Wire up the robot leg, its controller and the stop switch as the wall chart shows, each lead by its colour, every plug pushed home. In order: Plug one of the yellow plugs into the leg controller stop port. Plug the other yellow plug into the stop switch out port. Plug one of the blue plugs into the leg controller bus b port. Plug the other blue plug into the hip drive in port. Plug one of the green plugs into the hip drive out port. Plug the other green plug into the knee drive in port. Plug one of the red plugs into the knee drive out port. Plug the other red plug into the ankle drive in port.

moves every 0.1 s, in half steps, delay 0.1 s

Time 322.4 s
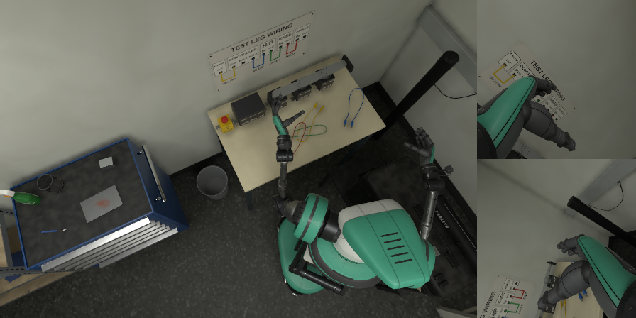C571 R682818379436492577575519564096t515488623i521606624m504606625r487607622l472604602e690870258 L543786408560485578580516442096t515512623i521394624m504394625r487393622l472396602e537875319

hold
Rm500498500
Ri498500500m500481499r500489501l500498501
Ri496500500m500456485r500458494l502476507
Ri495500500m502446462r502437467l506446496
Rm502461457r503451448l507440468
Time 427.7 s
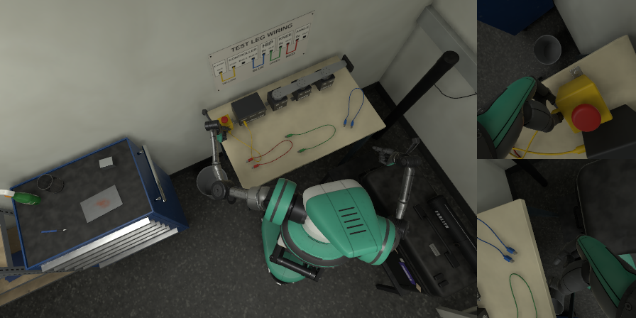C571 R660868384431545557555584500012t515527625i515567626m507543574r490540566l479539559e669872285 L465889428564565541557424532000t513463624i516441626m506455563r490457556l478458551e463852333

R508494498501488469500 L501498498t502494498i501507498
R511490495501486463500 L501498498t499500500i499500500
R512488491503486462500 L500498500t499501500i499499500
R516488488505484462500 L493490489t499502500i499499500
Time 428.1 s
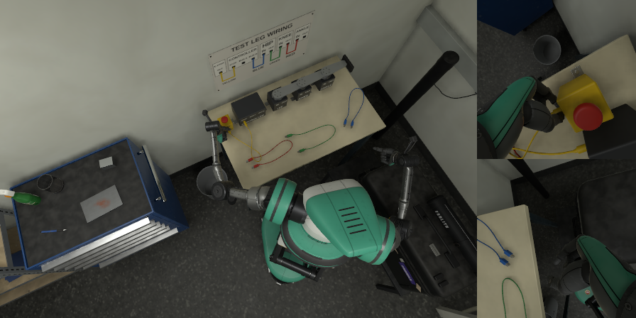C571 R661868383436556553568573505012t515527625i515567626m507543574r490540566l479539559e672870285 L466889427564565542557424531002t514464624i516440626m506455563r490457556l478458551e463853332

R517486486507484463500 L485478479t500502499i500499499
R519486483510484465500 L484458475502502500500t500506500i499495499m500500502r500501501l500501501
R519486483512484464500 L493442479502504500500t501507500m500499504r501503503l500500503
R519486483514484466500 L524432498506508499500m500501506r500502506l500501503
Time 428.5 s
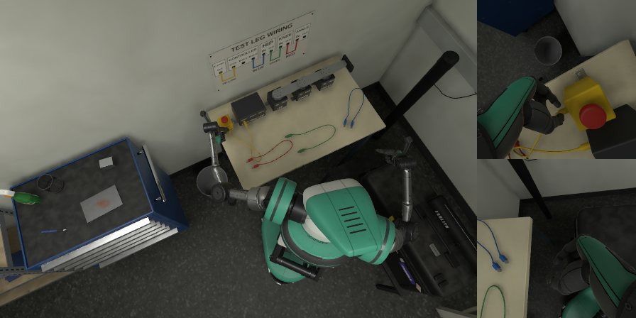C571 R665866380447569550584552516012t515527625i515567626m507543574r490540566l479539559e676867280 L463884424564564543557423530006t513467624i516438625m506455563r490458556l478459551e463853330

R520486483517484467500 L556432517510512498500t502503500m500503506l501503504
R522488482517484467500 L576444531512516499500m500502505r500500503l501502505e497484521
R523488484519484469500 L581458536514516499500m500500505r500500502
R521486485521484470500 L581468536514516497500r500500502
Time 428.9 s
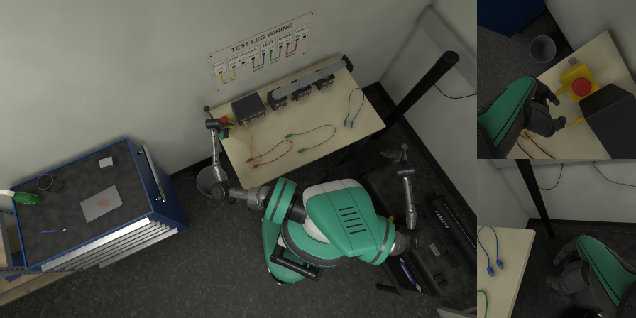C571 R670863377459575552591528530012t515527625i515567626m507543574r490540566l479539559e680864271 L472871426567561541558422521012t515472624i515433625m506457570r490460562l479461556e462851332

R521488485521482470500 L581470536513516495500r500500502l500500502
R519488485524482471500 L581470536513516495500r500500502
R519490485524482473500e501482428 L581470536514514497500r500500502
R517492486527482475500e495482429 L583470535514514497500
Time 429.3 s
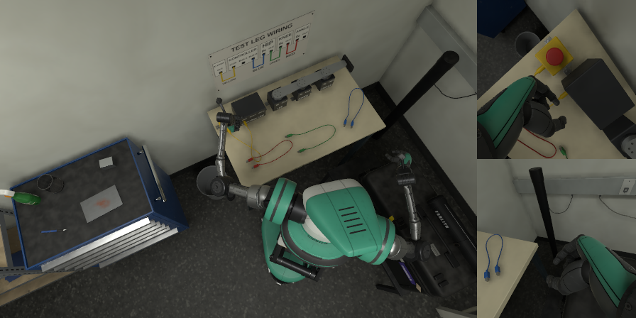C571 R675861374469574559590503544012t515527625i515567626m507543574r490540566l479539559e681862258 L489865433573556539558419507013t515473624i515433625m506457574r490460565l478461559e463849337

R515492486527482475500 L583468535513514495500
R510494483527482477500 L581470536513516495500
R505496480526482479500 L577470537513516495500e502464533
R502498485518488487500 L575472535513516493500e502460533
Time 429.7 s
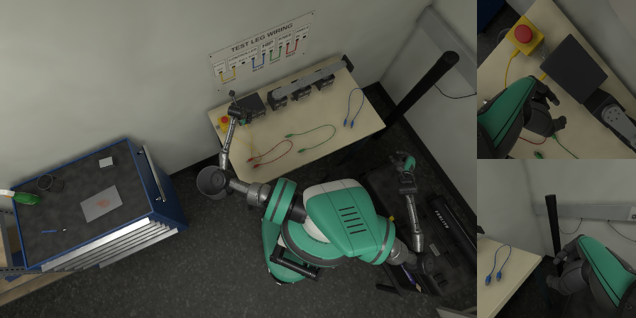C571 R678859371473568569582478553012t515527625i515567626m507543574r490540566l479539559e680859244 L507859441579551535556417494013t515473624i515433625m506457574r490460566l478461560e463843344

L570474532513514493500e506466532
R500500500502500500500 L543484522e505480519
L515492511e501492506
hold
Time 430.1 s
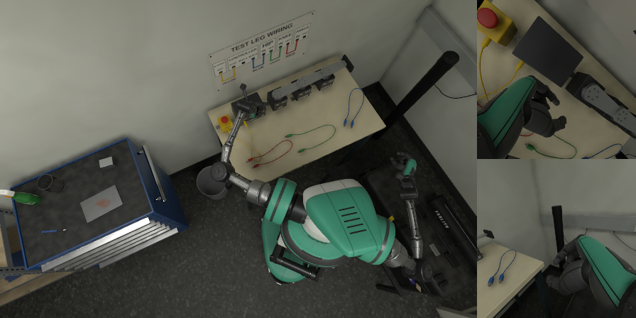C571 R678859370474564572577469555012t515527625i515567626m507543574r490540566l479539559e677859239 L520854446583545531552416483013t515473624i515433625m506457574r490460566l478461560e464836351

hold
hold
hold
B500500502
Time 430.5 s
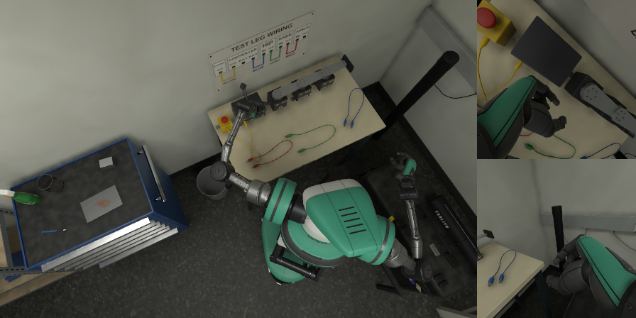C571 R678859370474564572577469555012t515527625i515567626m507543574r490540566l479539559e677859239 L520853447583545532552416482013t515473624i515433625m506457574r490460566l478461560e464836351

B500500508
B500499518
B501498529
B501497540
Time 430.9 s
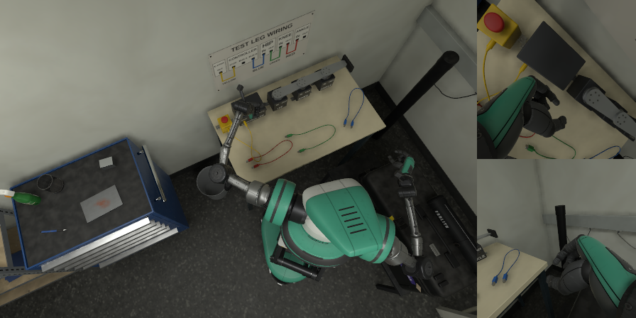C571 R675859373471564571575469558012t515527625i515567626m507543574r490540566l479539559e678859241 L515854445582545535552416484013t515473624i515433625m506457574r490460566l478461560e463836348

L502500500 B501497549
B501497557
B502497565
B502496572
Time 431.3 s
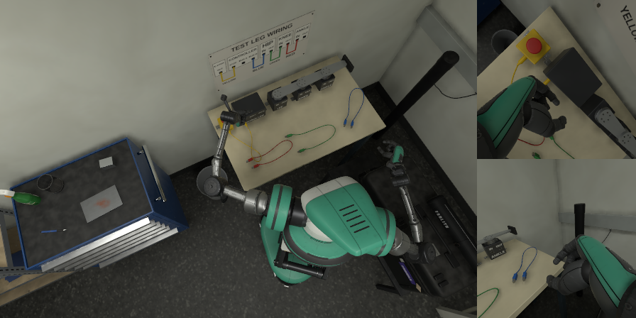C571 R663859388461564566566469568012t515527625i515567626m507543574r490540566l479539559e684859256 L493854435576545546554416492013t515473624i515433625m506457574r490460566l478461560e456836333

B502496577
B502495581
B502495584
B502495585
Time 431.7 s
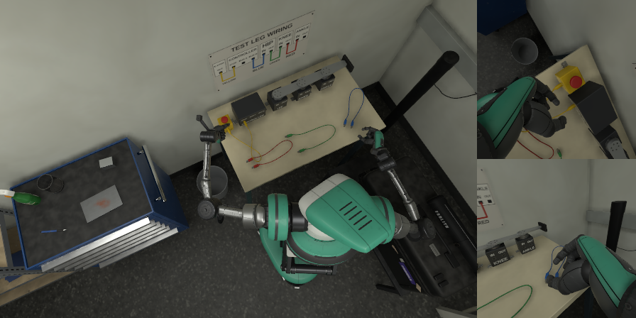C571 R639859405447564556549469581012t515527625i515567626m507543574r490540566l479539559e689859281 L463854414564545562554416504013t515473624i515433625m506457574r490460566l478461560e449836308

B502496585
B502495584
B502495582
B502496578
